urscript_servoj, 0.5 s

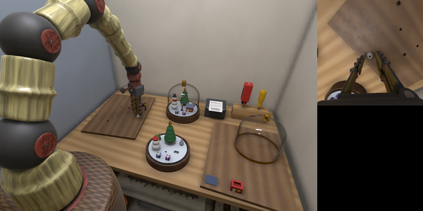R joints 0 30 35 77 0 38 36, 652 -2 64, -1 0 -100, 59 81 0, 39. Torso joints 285. Base. Camera -164 -379 668, 81 24 -54, 27 -96 -3
servoj([0.0052, 0.5273, 0.6039, 1.3525, 0.0028, 0.6595, 0.6231])
rq_move(180)
set_torso([0.285])
set_base([0.000, 0.000, 0.0000])

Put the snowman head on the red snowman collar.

servoj([0.0085, 0.5744, 0.6191, 1.3305, 0.0028, 0.6194, 0.6197])
set_base([0.000, 0.000, 0.0001])
